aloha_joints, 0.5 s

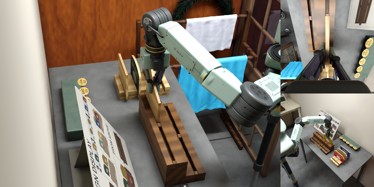R joints -48 107 68 106 67 106 26, 657 -66 184, 0 1 -100, 100 0 0, 7. Torso joints 582. Base. Camera 971 972 1006, -20 -76 -62, -97 23 2
[-0.832, 1.872, 1.185, 1.845, 1.170, 1.842, 0.446, 0.06, 0.582, 0.000, 0.000, 0.000]

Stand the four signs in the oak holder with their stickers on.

[-0.833, 1.872, 1.185, 1.845, 1.170, 1.842, 0.446, 0.22, 0.582, 0.000, 0.000, 0.000]
